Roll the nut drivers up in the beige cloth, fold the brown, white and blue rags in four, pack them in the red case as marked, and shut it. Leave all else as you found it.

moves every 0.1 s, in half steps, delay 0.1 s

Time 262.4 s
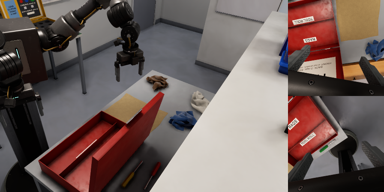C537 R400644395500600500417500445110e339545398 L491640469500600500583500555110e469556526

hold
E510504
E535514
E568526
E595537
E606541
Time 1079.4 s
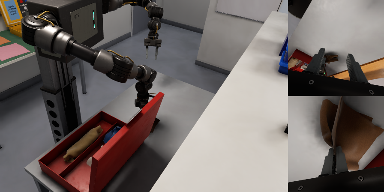C537 R510725495501600495524495403004e480622458 L522674582498591459600501498049e502598666

R499494498
hold
hold
hold
R500490496
R501480491
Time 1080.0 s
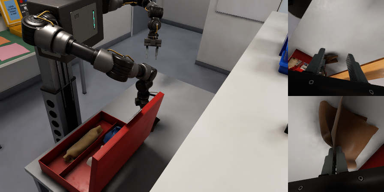C537 R510723495501600495524495403004e480621457 L522674582498591459600501498049e502598666

R504472488
R505466485500498500500
R504460483e505464481
R503458481
R503458481
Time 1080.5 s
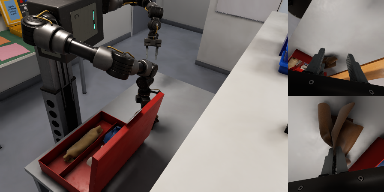C537 R511714491501600495525495403004e481615452 L522674582498591459600501498049e502598666

R504456483
R504458483
R506460483503498501500
R507460484
R506458483
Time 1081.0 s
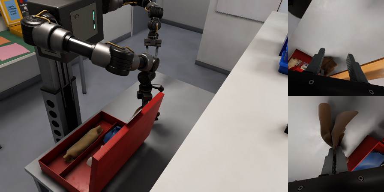C537 R513704487501600496526496403004e481608447 L522674582498591459600501498049e502598666

R505458485502498499500
R507458484503498501500
R505458485
R503458486503498501500e499460486
R499458487e499454486
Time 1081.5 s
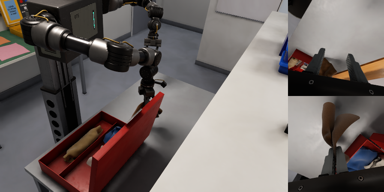C537 R514693483501600497527497404004e480600442 L522674582498591459600501498049e502598666

R497456488502496499500e497448486 Le502498499
R492454490501492502500e496452484
R486452493501488502500e493458481
R481450495501486502500e491458482
R476450499503486501500e489452483
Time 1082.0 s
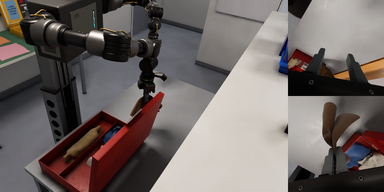C537 R512682481500600499533499406004e479589438 L522673582498591459600501498049e502598666

R474452500503486501500e488446487
R474454500500486500500e488446492
R477464501500486500500
R481474501501486502500
R489486500501490502500
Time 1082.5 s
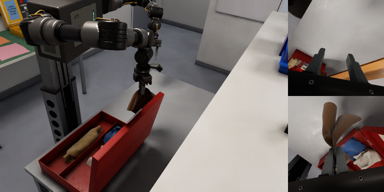C537 R506671481501600499544499410004e476577435 L522674582498591459600501498049e502598666

hold
hold
hold
hold
hold
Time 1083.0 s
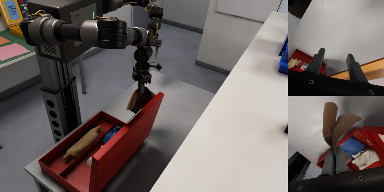C537 R505670481500600500547500412004e475575434 L522674582498591459600501498049e502598666

hold
hold
hold
hold
hold
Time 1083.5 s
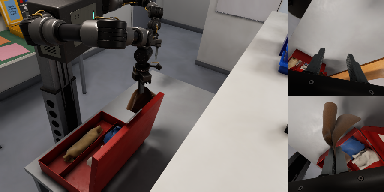C537 R505670481500600500547500412004e475575434 L522674582498591459600501498049e502598666

hold
hold
hold
hold
hold
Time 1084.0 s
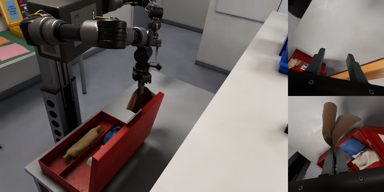C537 R505670481500600500547500412004e475575434 L522674582498591459600501498049e502598666

hold
R492500490500494500500
R484500476502488499500
R477500464502486499500
R472500457500486500500
